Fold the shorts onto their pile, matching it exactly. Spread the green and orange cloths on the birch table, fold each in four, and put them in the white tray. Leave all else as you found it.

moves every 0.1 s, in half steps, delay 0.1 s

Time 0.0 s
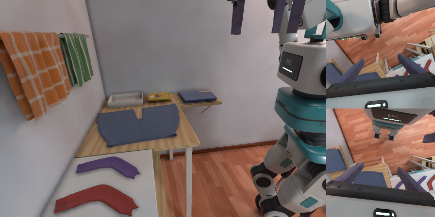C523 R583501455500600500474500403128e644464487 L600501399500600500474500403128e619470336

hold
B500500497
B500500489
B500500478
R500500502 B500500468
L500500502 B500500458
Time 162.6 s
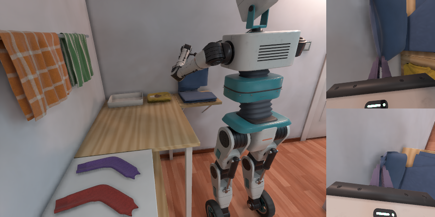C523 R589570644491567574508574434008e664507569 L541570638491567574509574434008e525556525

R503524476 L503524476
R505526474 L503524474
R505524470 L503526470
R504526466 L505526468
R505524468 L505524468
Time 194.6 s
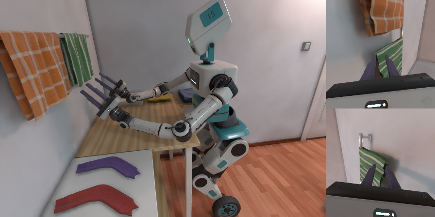C523 R394550514434429475428569492036e497599581 L400552452430429509572431508036e518600417

R492498500
L500500500500500500500
hold
hold
hold
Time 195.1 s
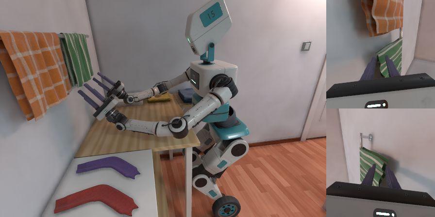C523 R393550514436427475426567492036e495596576 L398551451433427510574433509036e515597421

hold
hold
R502500502 L502500500
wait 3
R494494498 L496496500
R488488499 L492488498
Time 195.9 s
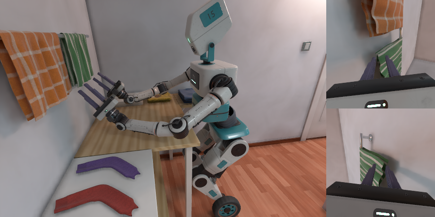C523 R393550514436427475426567492036e495596577 L398551451433427510574433509036e515598420

R492482498 L494482498
R498480498 L498480500
R500476500 L502476500
R500478502 L502476500
R500482500 L500480498
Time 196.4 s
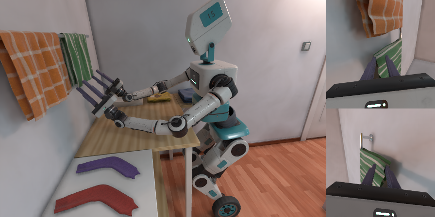C523 R391545514436427475426567492036e494593576 L397547451433427510574433509036e514596420

R500484500 L500484500
L500492500
R500498500
hold
hold
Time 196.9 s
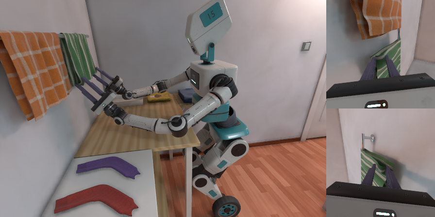C523 R391541514436427475426567492036e494592577 L397543451433427510574433509036e514595419

hold
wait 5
R500508500 L500508500
R502514500 L500514500
R502518500 L500518500
R500518500 L500516500
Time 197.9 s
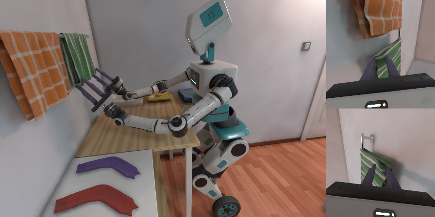C523 R391543514436427475426567492036e494593576 L397545451432427510574433509036e514595420

R500512500 L500510500
R500502500
R496494500 L496496500
R492488498 L492490498
R488486499 L488486499
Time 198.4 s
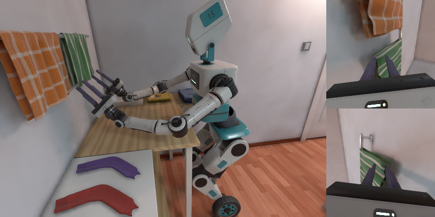C523 R391545514436427475426567492036e494593576 L397547451433427510574433509036e514596420

R488486499 L488486499
R488486499 L488484499
R488486499 L488486499
R492492500
L498498502
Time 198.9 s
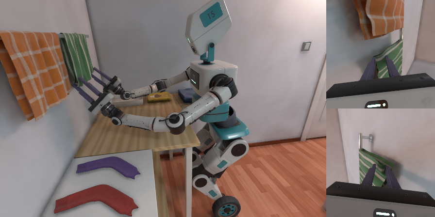C523 R388541514436427475426567492036e493590573 L394543450433427510574433509036e511592422

hold
hold
hold
L500500498
hold
hold
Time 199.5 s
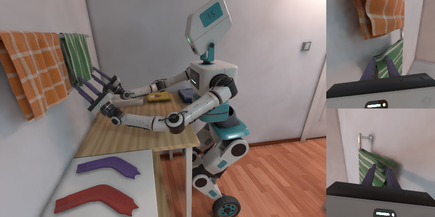C523 R387541514436427475426567492036e492589573 L393543450433427510574433509036e511592422

hold
R508512500 L506512502
R514526501 L514526501
R516530501 L518532501
R518528501 L518530501
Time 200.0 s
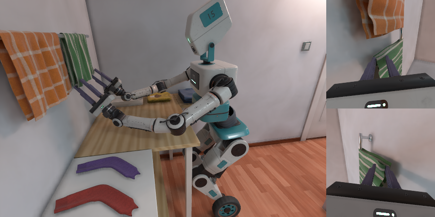C523 R389545514436427476426567492036e493592574 L395546451432427510574433509036e512594422

R514522501 L514522501
R510516502 L510514502
hold
hold
hold
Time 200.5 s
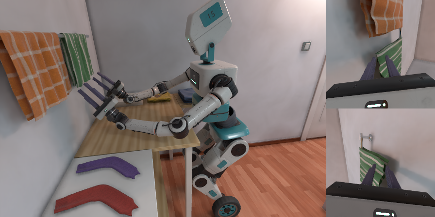C523 R392549514436427475426567492036e495595576 L398551451433427510574433509036e515597420

R500500500
hold
hold
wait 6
R502496500 L502494500
R502490500500498500503 L502486500500500500503
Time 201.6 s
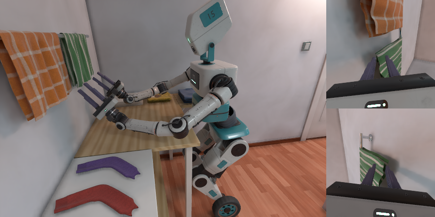C523 R392549514436427475426567492036e495595576 L398550451433427510574433509036e515597420

R494486500 L496484498
R488484499 L488482499
R486484497 L484484499
R484482499 L486484499
R484482499 L486484499
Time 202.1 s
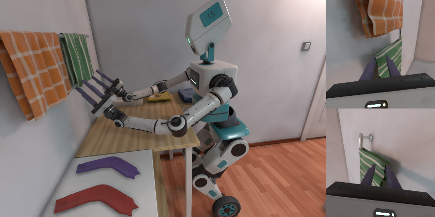C523 R390545514437427475426567491039e494593575 L396546451433427510574433509039e513595421

R484482497500502500503 L486484499500500498503
R484482497 L486484499
R486484499500500500500 L486484499500500500500
R492492500 L492490500
hold
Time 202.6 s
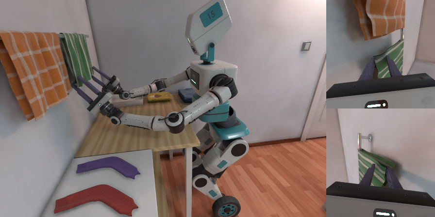C523 R386540514437427475426567492042e492588571 L392542450432427510574433508042e510591423

L500500498
hold
hold
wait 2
R496502500500500500492 L498502500500500500492
R494504498500500500484 L494506500500500500490
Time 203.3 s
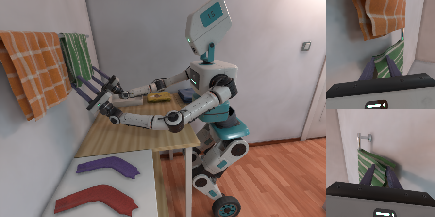C523 R386540514436427475426567492042e492588571 L392542450432427510574433509042e510591423

R494506498 L492508500500500500490
R494508500500500500490 L494508500500500500490
R494508500500500500488 L496508500500500500490
R496506498500500500490 L496506500500500500490
R496506498500500500490 L494506498500500500490
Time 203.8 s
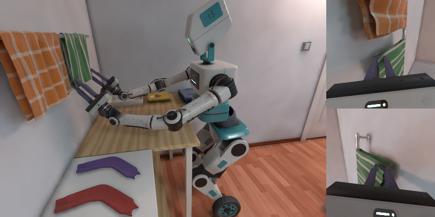C523 R384542513437427475426567492031e491587568 L390544450432427510574433509014e509590425

R496508500500500500490 L496508498500500500493
R494508500500500500476 L496508500500500500494
R494506500 L494506500
R496502498 L494502500500500500495
R498502500 L498502500
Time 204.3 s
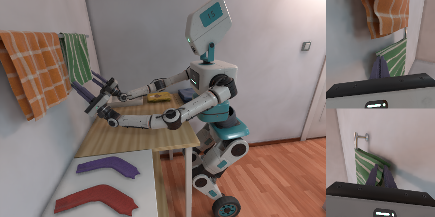C523 R383544513437427475426567492022e491586566 L389545450433427510574433509002e508589427

hold
hold
hold
hold
hold
hold
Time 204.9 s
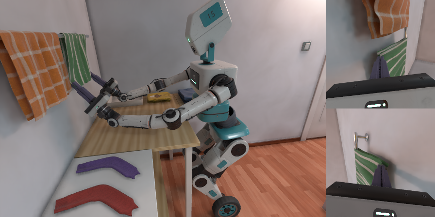C523 R383544513437427475426567491002e491586565 L389545450433427510574433509002e508589428

hold
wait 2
R516506501500500494500 L516502499502500494500
R532510505501500488500 L534504502501500488500
R546508506503500484500 L548504504501500486500
R554506505503500482500 L556502505501500484500
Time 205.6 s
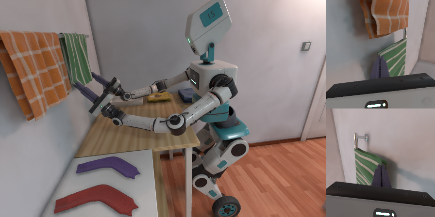C523 R387546514432431475431572492002e493591573 L394546450428431509569428508002e512593421

R556504505501500480500 L556502505501500480500
R550498506501500480500 L550498506503500478500
R546496504503500480500 L546496504503500480500
R542494504503500482500 L542492504501500480500
R538490504503500480500 L540490504501500480500
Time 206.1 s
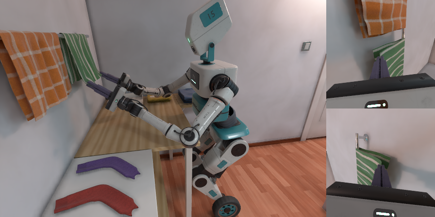C523 R401546516419447474447584494002e502606586 L408546451416447508554416506002e526607413

R536488506501500478500 L538492504501500478500
R538488504503500476500 L538490504503500474500
R540486502503500474500 L538486504503500472500
R536482502503500476500 L534484504503500474500
R528482501503498478500 L528486503503500478500
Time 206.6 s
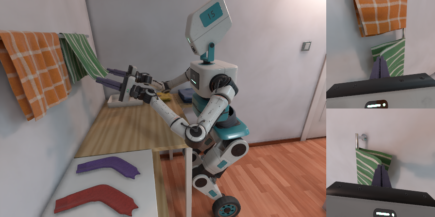C523 R412542517410466473466594496002e502600595 L419542453406466507534406504002e530596399

R516488501501498486500 L516492503501500486500
L506498502500500494500
hold
hold
hold
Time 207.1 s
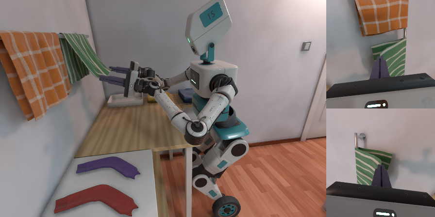C523 R415540517408474472474597497002e500594598 L423540453403475506526403503002e530589395

hold
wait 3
R500494500e500490502 L500494500e500490498
R500484500e500478502 L500482500e500478498
R500472500e500468500 L500470500e500468500
R500462500e498460498 L500462500e500460500
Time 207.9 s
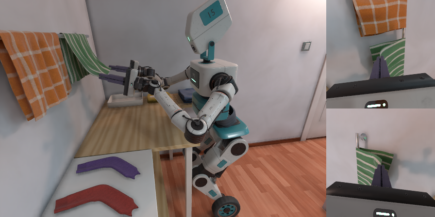C523 R415537517408474472474596497002e500592598 L423537453404474506526403503002e530587395

R500452500e496454498 L500452500e498454500
R500448500e496452498 L500450500e496454500
R500456500e498456498 L500454500e498456500
R500462500e500460500 L500460500e500460500
R500462500e500460500 L500462500e500460500
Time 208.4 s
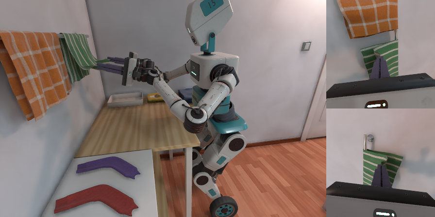C523 R415524517408474472474596497002e499580598 L422524453404475506526403503002e529575395

R500460500e500460500 L500460500e500460500
R500460500e500460498 L500460500e500460500
R500462500e500460500 L500460500e500460500
R500462500e500460500 L500462500e500460500
R500460500e500460500 L500460500e500460500
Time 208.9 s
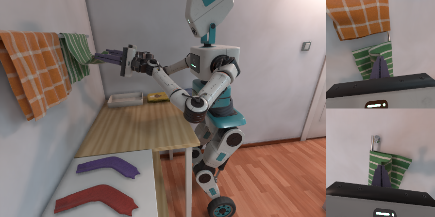C523 R415513517408474472474596497002e499569598 L422513453404475506526403503002e529564395

R500462500e500460500 L500462500e500460500
R500462500e500462500 L500462500e500460500
R500462500e500462500 L500462500e500462500
R500468500e502464500 L500468500e502464500
R500478500e504472502 L500478500e504472500
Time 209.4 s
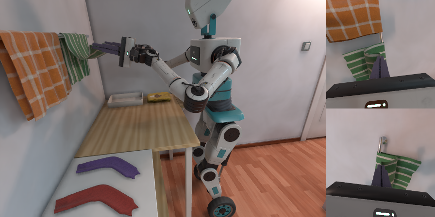C523 R415502517408474472474596497002e499558598 L422502453404474506526403503002e529553395

Le504486500
hold
hold
R500498500
hold
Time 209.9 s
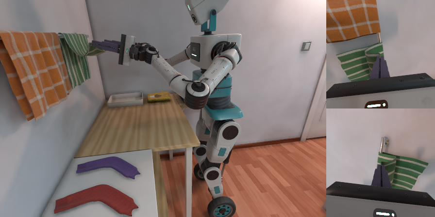C523 R415501517408474472474596497002e500555598 L422501453404474506526403503002e530549395

hold
hold
hold
hold
B497500500
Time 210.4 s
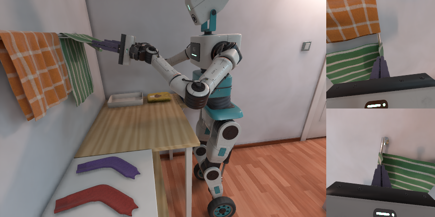C523 R415501517408474472474596497002e500554598 L422501453404474506526403503002e530549395

B486500500
B471500500
B458500500
B452500500
B454500500
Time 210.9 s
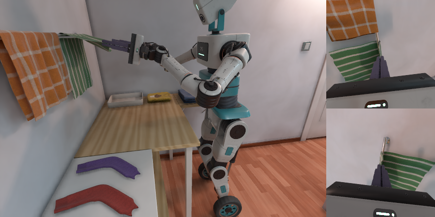C523 R426501518408474472474596497002e511554599 L433501454404474506526403503002e541549396

B465500500
B481500500
hold
hold
hold
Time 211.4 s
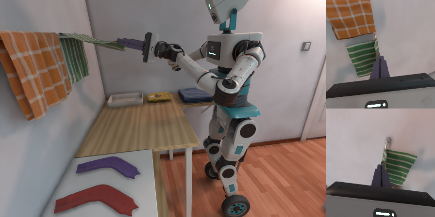C523 R442501520408474472474597497002e527554601 L450501456404475506526403503002e557549398

hold
hold
hold
hold
hold
hold
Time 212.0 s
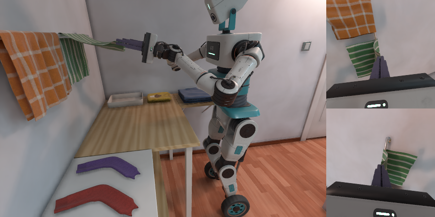C523 R442501520408474472474596497002e527554601 L449501456404474506526403503002e556549398

hold
R512500503500500496500 L514500501500500494500
R528500507502500490500 L528500505502500490500
R537498510501500486500 L536500506501500488500
R539500510501500484500 L538500506501500486500
R543502510501500484500 L542500508501500484500
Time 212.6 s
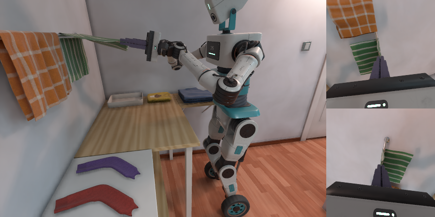C523 R447500521406480471480598497002e527553603 L454501457402480506520402502002e557547396

R547500512503500484500 L546500508503500482500
R549500512503502482500 L549500510503500482500
R549500512501502482500 L549500510501500482500
R549500512501500482500 L548500508501498482500
R547500512503500482500 L548500508501498482500
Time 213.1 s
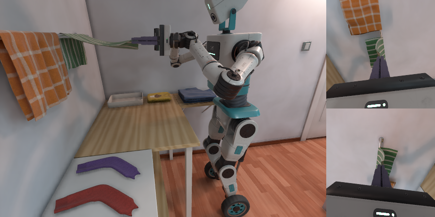C523 R460501525404495472495600499002e525547605 L467501460400496506504400500002e557540394

R545500512503500482500 L546502508501500484500
R543502510501500484500 L542502508501500484500
R536500508501500486500 L536500506503500486500
R530498509501502488500 L530500507501500488500
R518500505 L516500503
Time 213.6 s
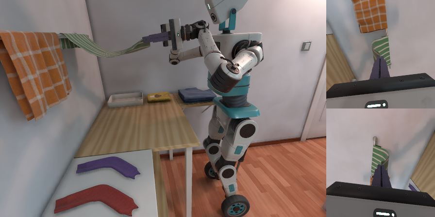C523 R472501528405510471510599501002e523541604 L480501462401511506489401499002e554534395

hold
L500500500
hold
hold
hold
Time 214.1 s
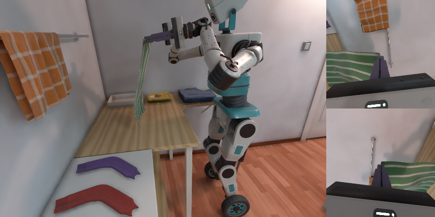C523 R474501529405513472513599502002e522540603 L482501462401514506486401499002e553532395

R498500498 L498500500
hold
L498500500
hold
hold
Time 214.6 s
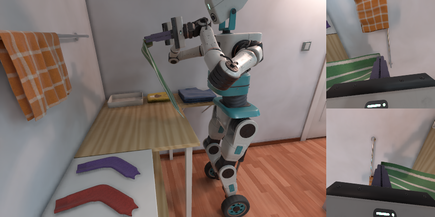C523 R474501528405513472513599501002e522540603 L482501462401513506486401499002e553533395

hold
hold
hold
hold
hold
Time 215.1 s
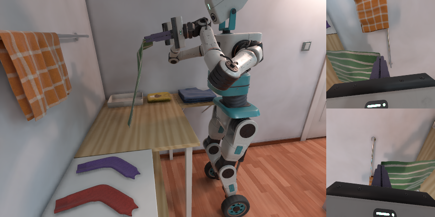C523 R474501528405513472513599501002e522540603 L482501462401513506486401499002e553533395

hold
hold
hold
hold
hold
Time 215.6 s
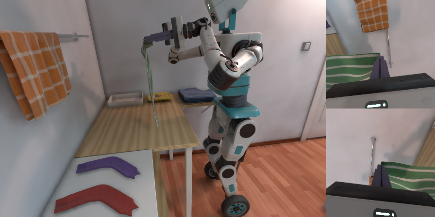C523 R474501528405513472513599501002e522540603 L482501462401513506486401499002e553533395

hold
hold
hold
hold
hold
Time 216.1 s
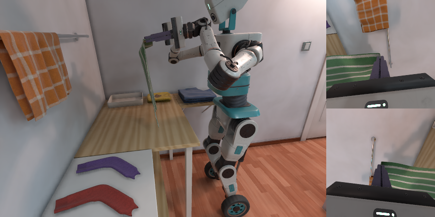C523 R474501528405513472513599501002e522540603 L482501462401513506486401499002e553533395

hold
hold
hold
hold
hold
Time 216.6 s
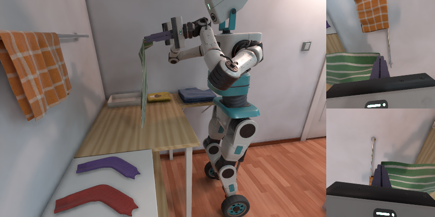C523 R474501528405513472513599501002e522540603 L482501462401513506486401499002e553533395

hold
hold
hold
hold
hold
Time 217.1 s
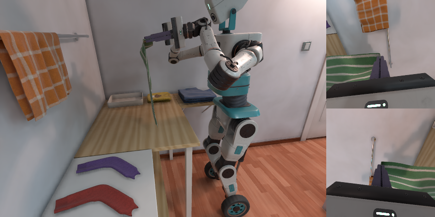C523 R474501528405513472513599501002e522540603 L482501462401513506486401499002e553533395

hold
hold
hold
hold
hold
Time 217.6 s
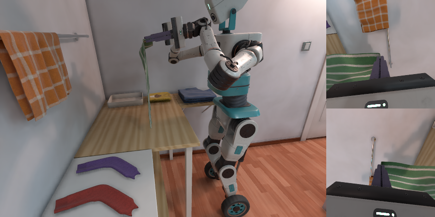C523 R474501528405513472513599501002e522540603 L482501462401513506486401499002e553533395

hold
hold
hold
hold
hold
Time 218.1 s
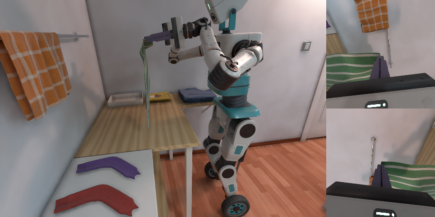C523 R474501528405513472513599501002e522540603 L482501462401513506486401499002e553533395

hold
hold
hold
hold
hold
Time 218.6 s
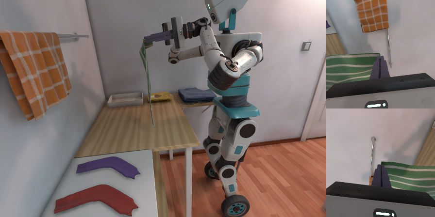C523 R474501528405513472513599501002e522540603 L482501462401513506486401499002e553533395

hold
hold
hold
hold
hold
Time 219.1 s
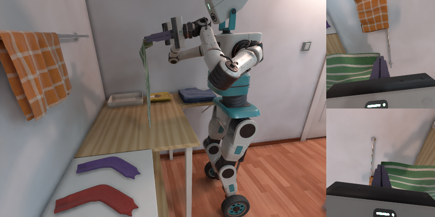C523 R474501528405513472513599501002e522540603 L482501462401513506486401499002e553533395

hold
hold
hold
hold
hold
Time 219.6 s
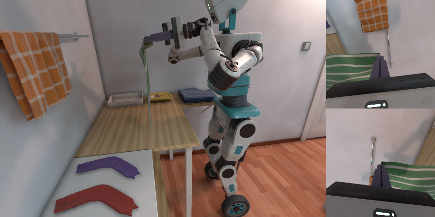C523 R474501528405513472513599501002e522540603 L482501462401513506486401499002e553533395

hold
hold
hold
R482500499 L484500499
R464502498500500498500 L466502498502500498500
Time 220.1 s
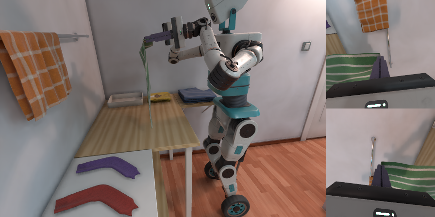C523 R474501528405513472513599501002e522540603 L482501462401513506486401499002e553533395

R454504498 L454504498
R452504498 L452504496
R450502498 L450502496
R446502497 L446500497
R442504495 L442502497
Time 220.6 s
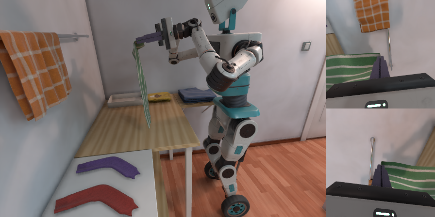C523 R462501528405514472514599501002e523541603 L469501461401514506485401498002e551534397

R440504497500498498500 L438504497
R438502497 L436504495500500498500
R436500497500500500500 L436504497
R434502497 L436502495
R434502497500500500500 L434502495
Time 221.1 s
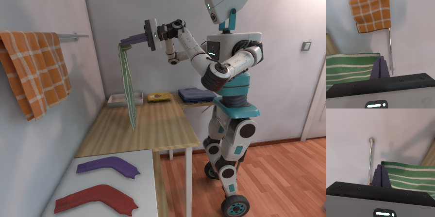C523 R444502526405515472515599502002e522541601 L452503460401516506484401498002e547535402

R434504497 L434502495
R434504497 L434502495500500500500
R434502495500500500500 L434502497
R434502495 L436502497
R438504495500500498500 L438502495500500500500
